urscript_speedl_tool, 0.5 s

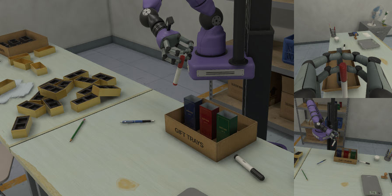R 99 481 1292, 47 42 -77, -85 0 -52, 1, tips 18 -12 128, 18 5 127, -18 15 130, -18 -15 130. Camera 763, -3 44 90, 100 8 0

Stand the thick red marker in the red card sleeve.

speedl(in_tool([0.068, -0.021, 0.117, 0.41, 0.30, -0.15]), a=5)
rq_move(252)
set_thumb([0.000, 0.000, 0.000])
set_index([0.000, 0.000, 0.000])
set_middle([0.000, 0.000, 0.000])
set_ring([0.000, 0.000, 0.000])
